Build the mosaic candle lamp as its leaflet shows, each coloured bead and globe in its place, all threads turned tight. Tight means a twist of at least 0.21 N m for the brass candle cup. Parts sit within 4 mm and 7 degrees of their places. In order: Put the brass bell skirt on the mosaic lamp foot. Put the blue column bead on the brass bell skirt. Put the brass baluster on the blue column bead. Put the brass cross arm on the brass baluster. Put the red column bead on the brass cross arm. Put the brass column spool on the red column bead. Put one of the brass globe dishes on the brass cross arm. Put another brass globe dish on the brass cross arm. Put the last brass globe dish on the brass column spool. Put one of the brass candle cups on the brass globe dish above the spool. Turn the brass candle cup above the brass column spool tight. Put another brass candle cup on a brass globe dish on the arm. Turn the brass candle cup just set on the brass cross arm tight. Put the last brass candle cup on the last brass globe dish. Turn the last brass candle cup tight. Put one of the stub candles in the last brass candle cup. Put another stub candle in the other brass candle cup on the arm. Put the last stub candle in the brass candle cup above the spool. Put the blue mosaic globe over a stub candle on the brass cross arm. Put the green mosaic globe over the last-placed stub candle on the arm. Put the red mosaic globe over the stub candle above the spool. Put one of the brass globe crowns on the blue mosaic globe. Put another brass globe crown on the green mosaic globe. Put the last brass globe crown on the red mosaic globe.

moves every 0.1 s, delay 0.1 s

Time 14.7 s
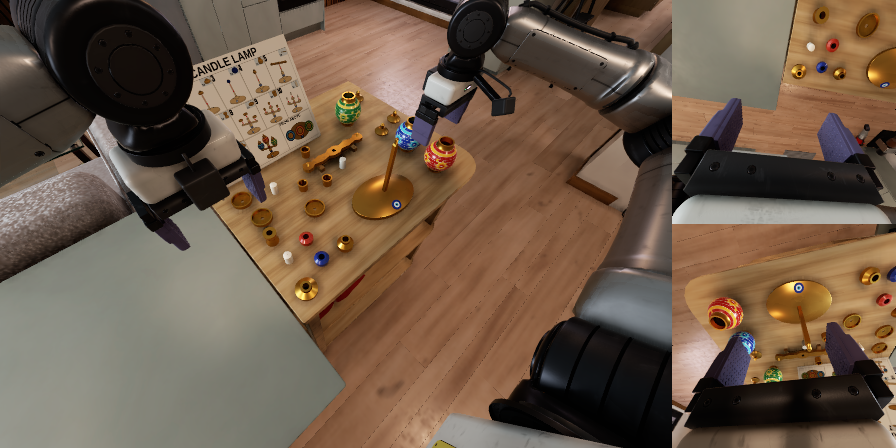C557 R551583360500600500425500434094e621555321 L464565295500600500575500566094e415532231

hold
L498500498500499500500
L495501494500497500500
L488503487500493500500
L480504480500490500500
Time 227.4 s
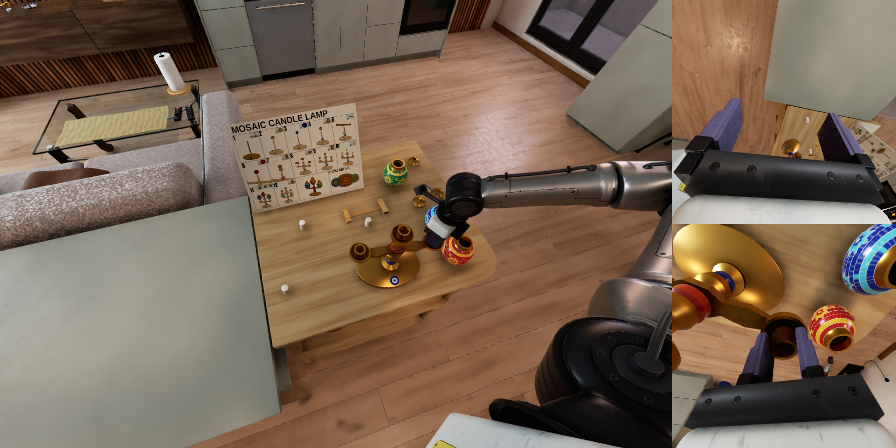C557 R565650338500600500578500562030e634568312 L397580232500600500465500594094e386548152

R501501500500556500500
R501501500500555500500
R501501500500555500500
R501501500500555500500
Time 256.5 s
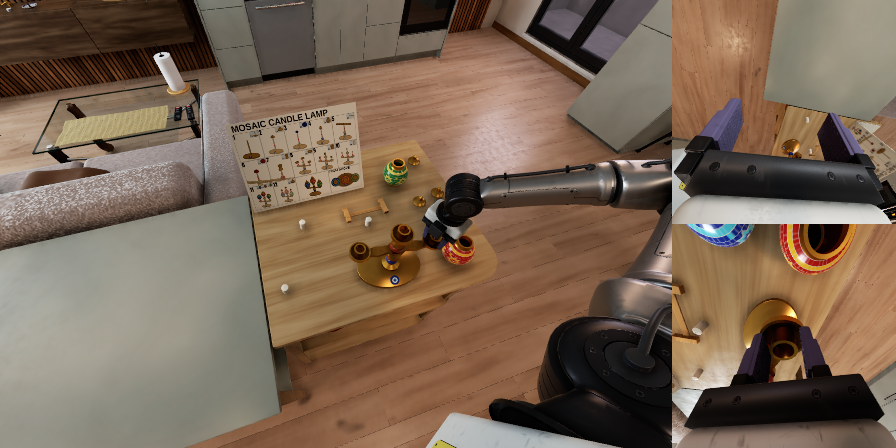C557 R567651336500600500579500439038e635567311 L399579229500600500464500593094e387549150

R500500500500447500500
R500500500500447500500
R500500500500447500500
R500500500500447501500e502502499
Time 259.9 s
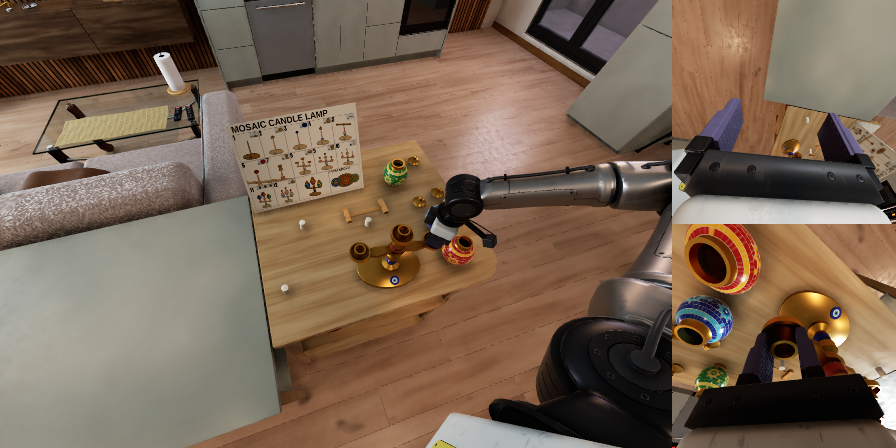C557 R565651338500600500435500424030e634568313 L397580232500600500465500594094e385549152

R500500500500556500500e501502500
R500500500500556500500 Le501497499
R500500500500556500500
R500500501500557500500
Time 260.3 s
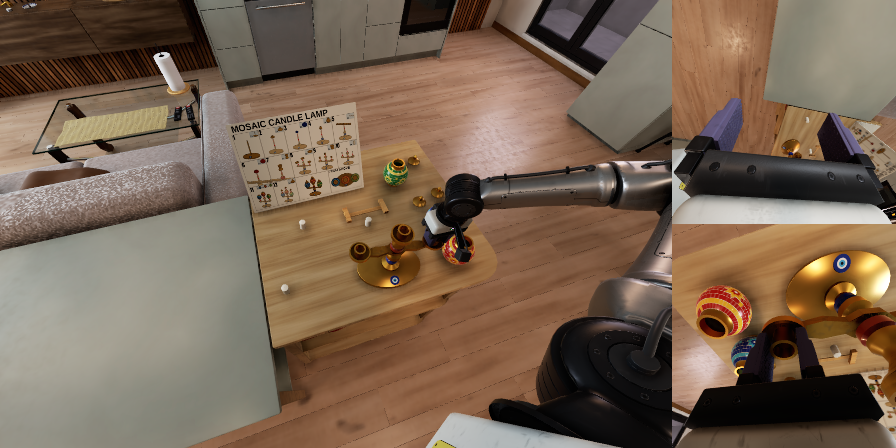C557 R567651336500600500401500485030e635568310 L399580229500600500464500593094e387549150

R500500501500556500500
R500500500500556501500e502502499
R500500499500552501500
R500500500500533500500
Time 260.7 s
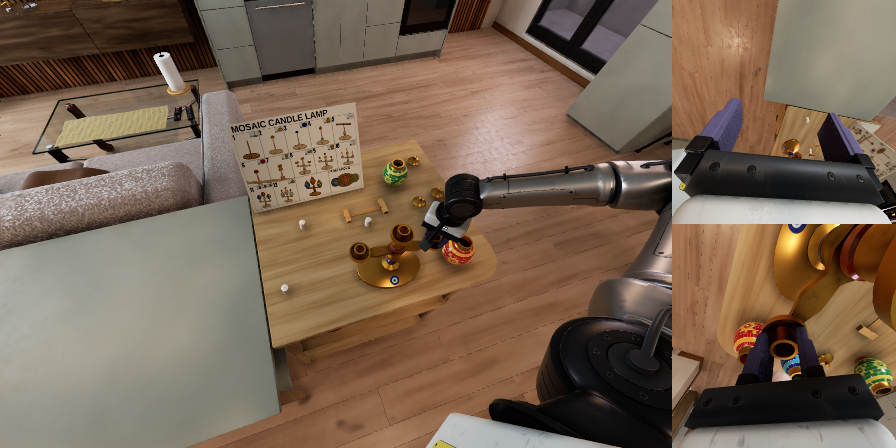C557 R567651336500600500428500569030e636568310 L399580229500600500464500593094e388549150

R500500500500513500500
hold
hold
R500500500500522500500
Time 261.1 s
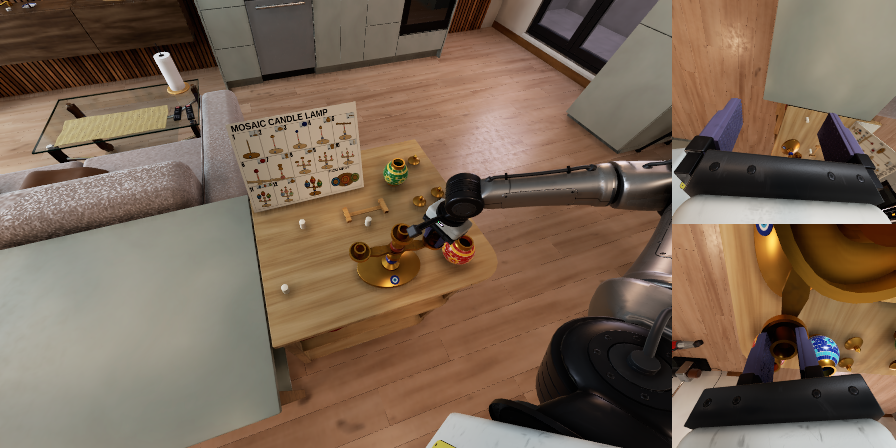C557 R567651336500600500443500582029e636568310 L399579229500600500464500593094e388548150

R500500500500539500500
R500500500500530500500
R500500500500512500500
hold
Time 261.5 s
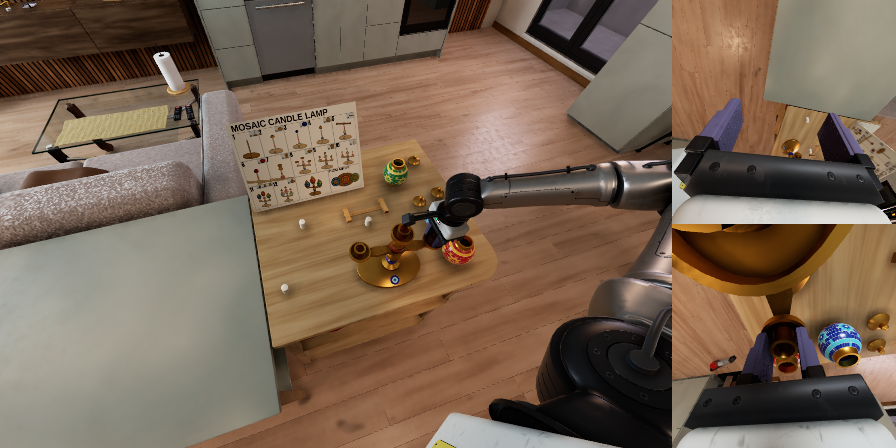C557 R567651336500600500477500597030e636568310 L399579229500600500464500593094e388549150

hold
R500500500500501500516
hold
hold
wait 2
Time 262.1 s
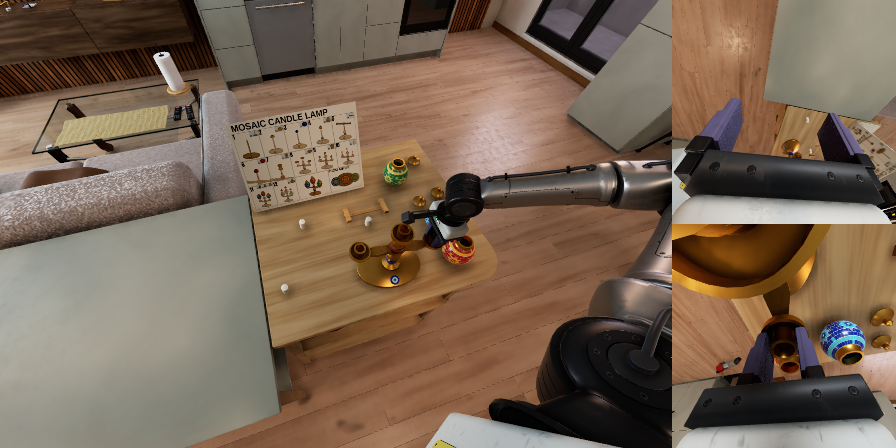C557 R567651336500600500478500598030e636568310 L399579229500600500464500593094e388549150

hold
R500499500
R500492500
R499485501500499500494
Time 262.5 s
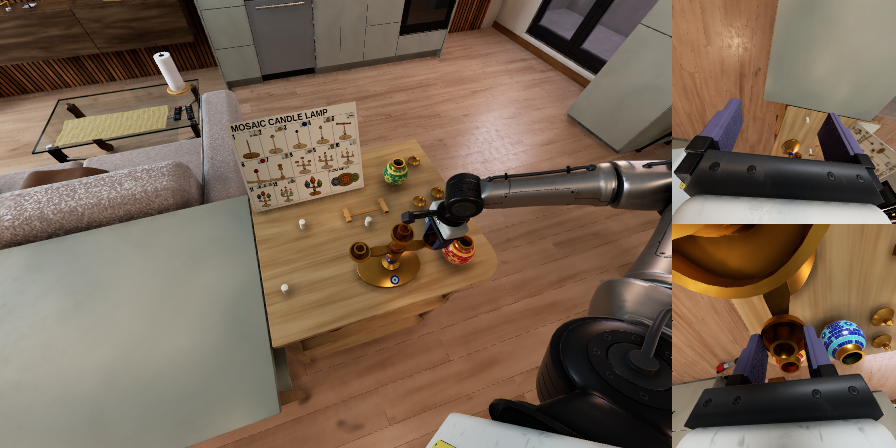C557 R567650336500600500478500598046e636567310 L399579229500600500464500593094e388549150

R493478507
R485477514
R474484523500499500500
R466495531500498500500
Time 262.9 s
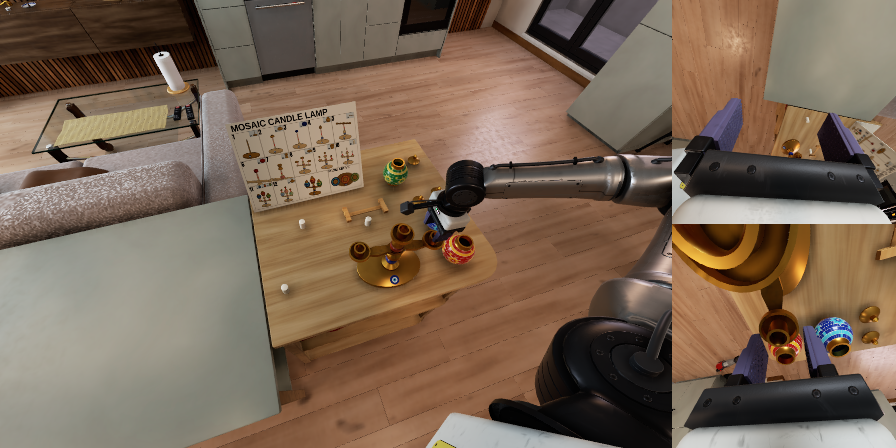C557 R562641340500600500477500597042e633569313 L399579229500600500464500593094e388548150

R462505534500498500500e466515533
R463512534500498500500e462514533
R465520531500498500500e462513529
R468528529501498500500
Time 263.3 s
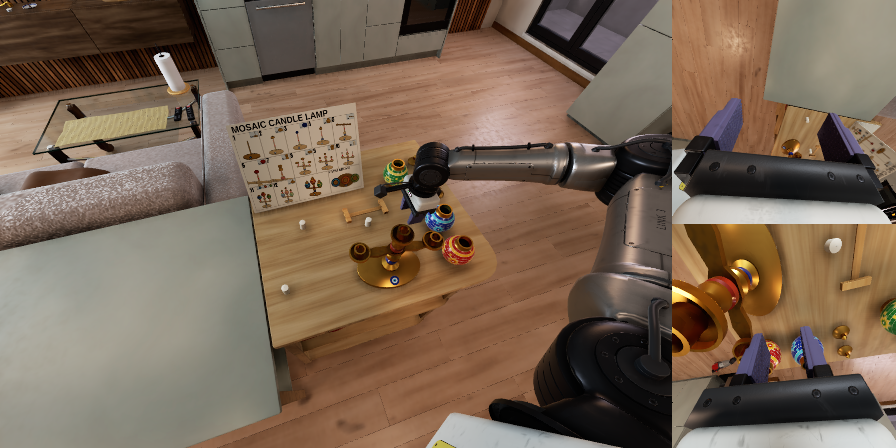C557 R547644354500600500475500597040e620574326 L397579232500600500465500594094e385548152

R471534526501498500500
R473538524500498500500
R475538523500498500500
R477535522
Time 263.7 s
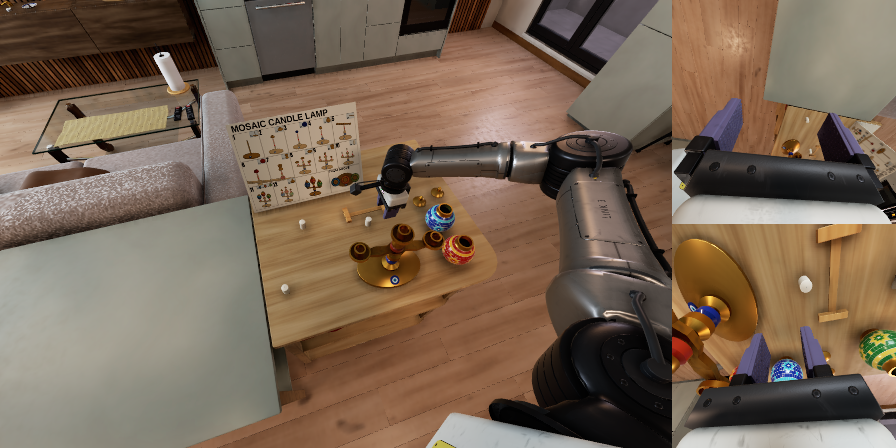C557 R534659365500600499472501596040e601583335 L399579229500600500464500593094e388549150

R483527516501499500500
R489518510501499500500
R496509505
hold
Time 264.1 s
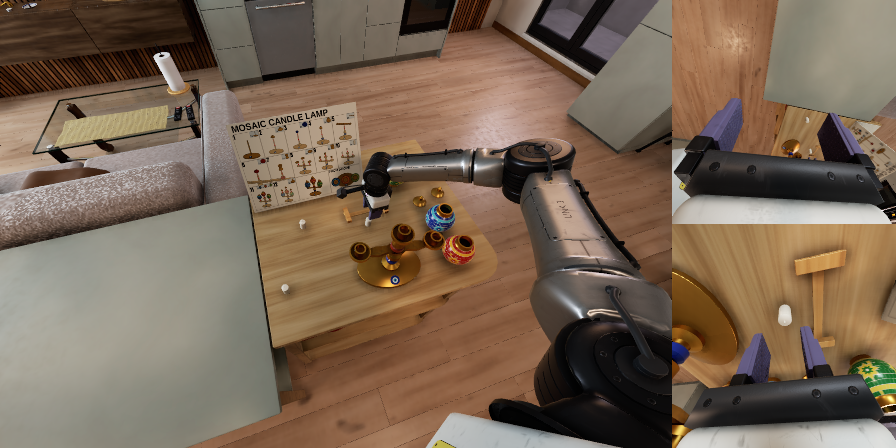C557 R527669371500600500470500595040e593588337 L399579229500600500464500593094e388549150

hold
R500500500
hold
hold
R500508499
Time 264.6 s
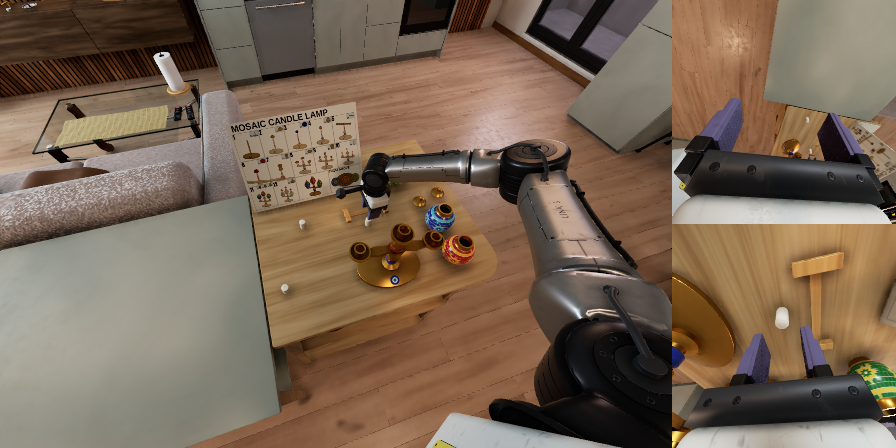C557 R527669371500600500470500595040e593588337 L399579229500600500464500593094e388549150

R500516499
R499524498e491507501
R499527498
R499523499
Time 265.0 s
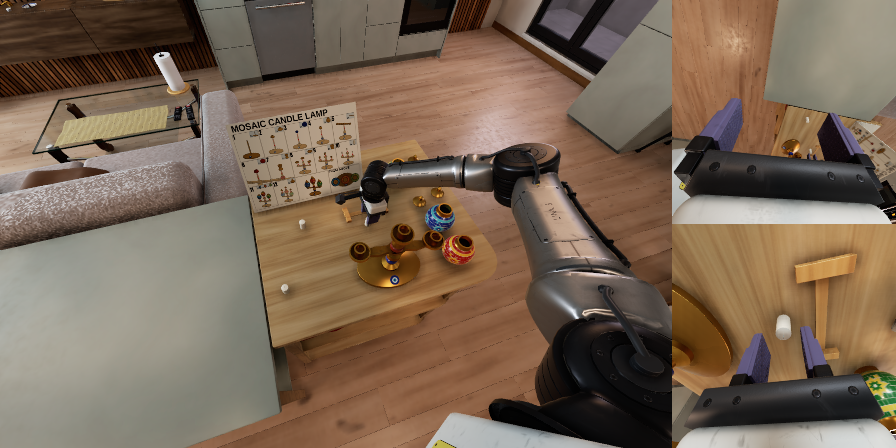C557 R527678371500600500470500595040e589591337 L399579229500600500464500593094e388549150

R500517500
R501509501
hold
R500500500
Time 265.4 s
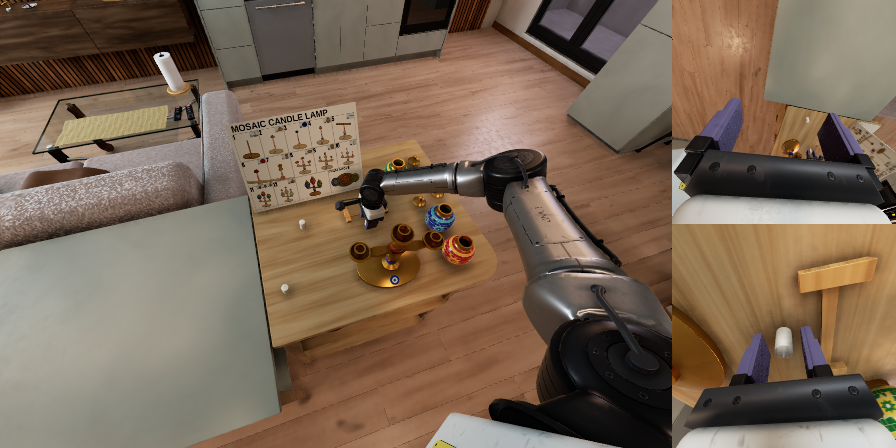C557 R527683371500600500470500595040e588594337 L399579229500600500464500593094e388549150

R500500500500500500460
hold
hold
hold
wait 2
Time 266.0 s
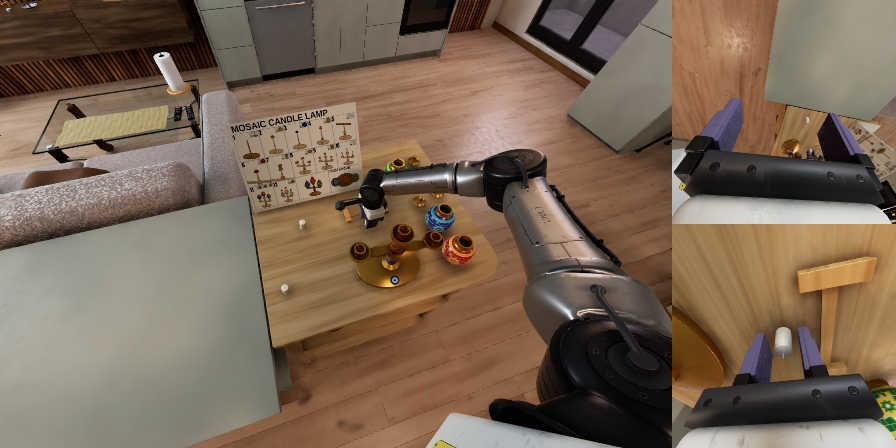C557 R527683371500600500470500595026e588594337 L399579229500600500464500593094e388549150

hold
hold
hold
hold
R500491499
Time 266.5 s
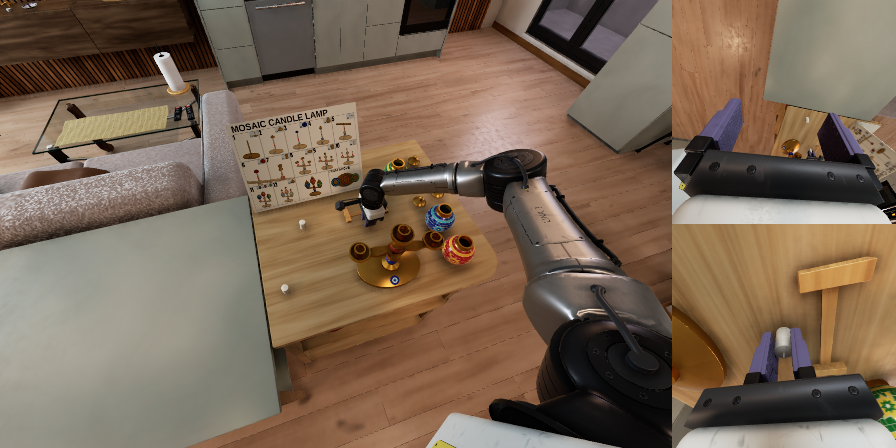C557 R527683371500600500470500595019e588594337 L399579229500600500464500593094e388549150

R501481499
R505468497500498500500
R510459492500496500500
R518456484500493500500
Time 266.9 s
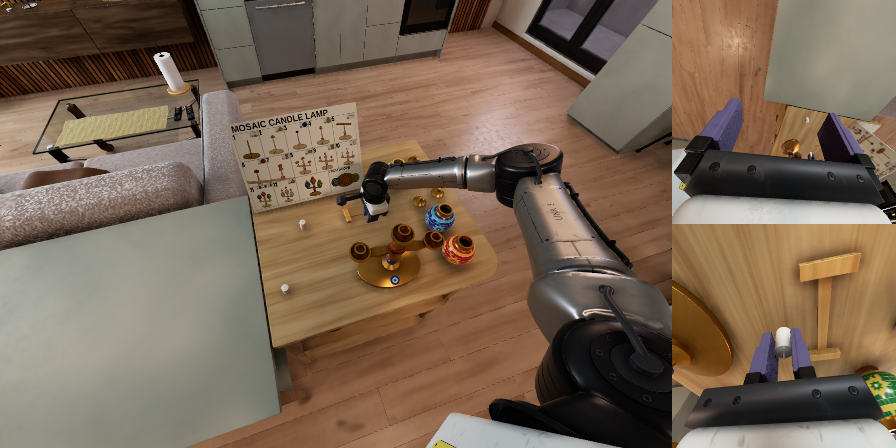C557 R528673370500600500468500595019e592590337 L399579229500600500464500593094e388549150

R525458478499490500500
R529460474499488500500
R530461473499487500500
R530461473499487500500
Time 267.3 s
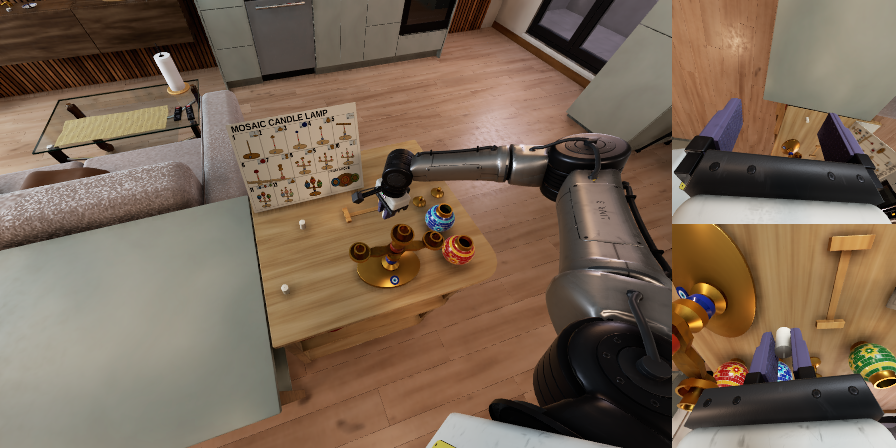C557 R541653359500600501452499588019e612579330 L399580229500600500464500593094e388549150

R531462472499487500500
R533466470499487500500
R536471469500487499500
R537479468500487499500
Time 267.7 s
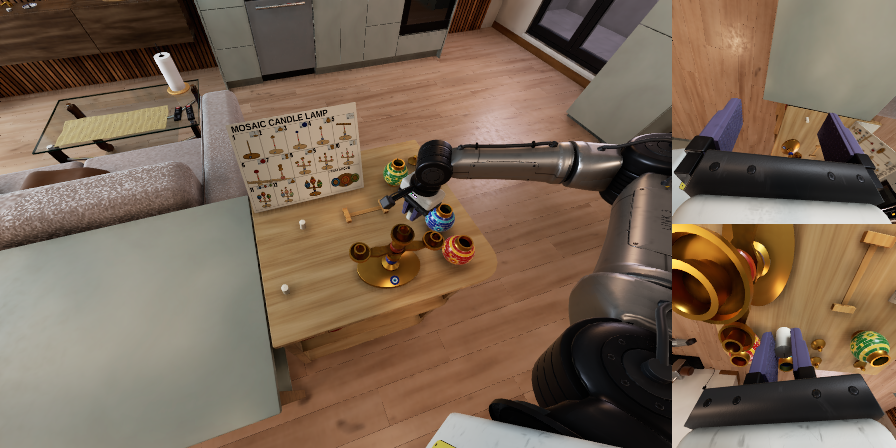C557 R555638347500600501436499577019e629571318 L399580229500600500464500593094e388549150

R535487468499488500500
R526495475499492500500e524492472
R517498485499495500500e514496482
R508500493e507499491
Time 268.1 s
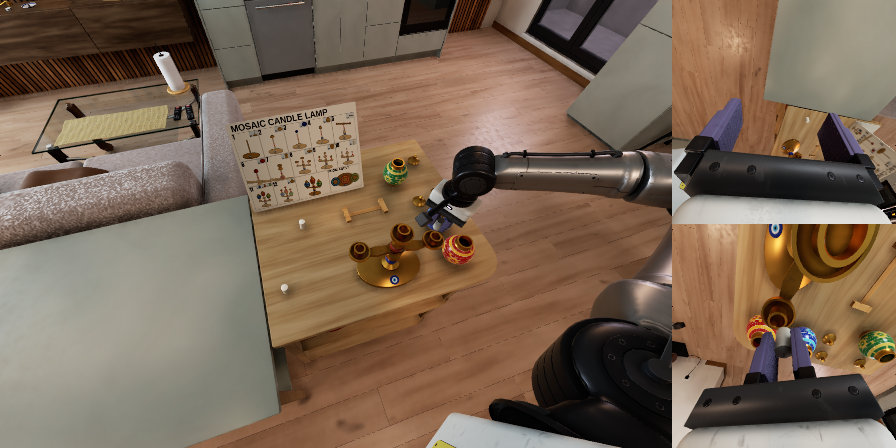C557 R566634336500600500427500568019e639566306 L399579229500600500464500593094e387549150

hold
hold
hold
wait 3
R500507501
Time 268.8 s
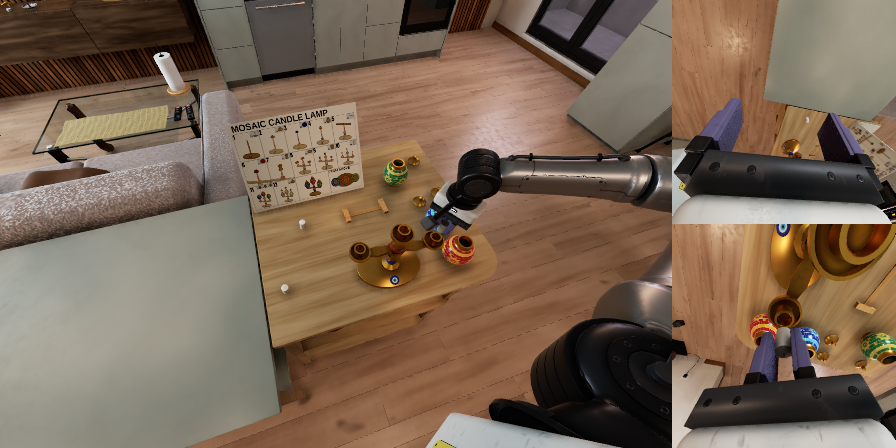C557 R567635336500600500427500568019e640566305 L399579229500600500464500593094e388549150

R500515501501500499500
R500517500
R500514500
R500510500
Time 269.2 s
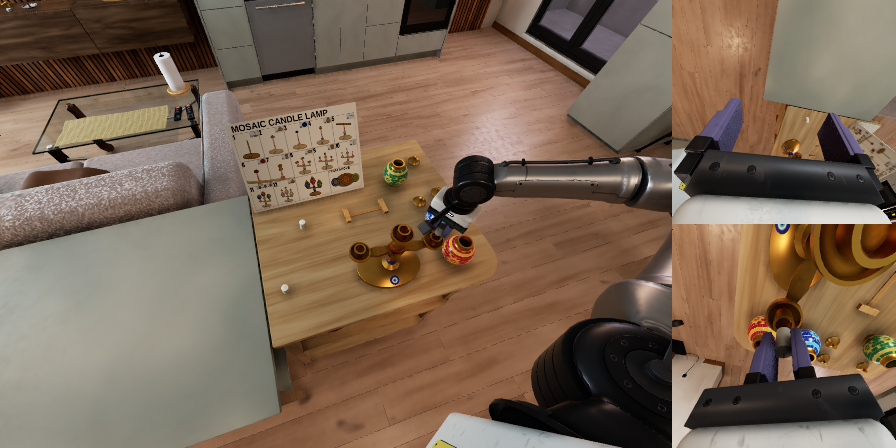C557 R567640336501600501427500568019e638567307 L399579229500600500464500593094e388549150

R500507500
R500505500
R500504501
R500505501
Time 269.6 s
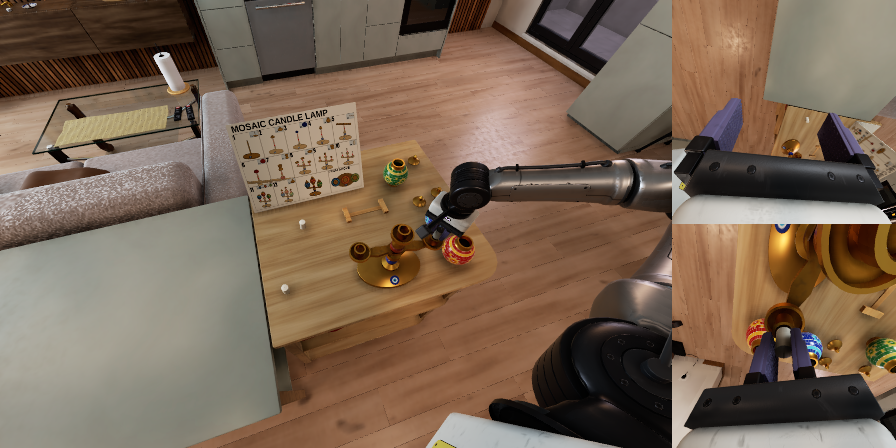C557 R567643336501600501427500568019e638567308 L399579229500600500464500593094e388549150

R500507500
R500508500
R500507500
hold
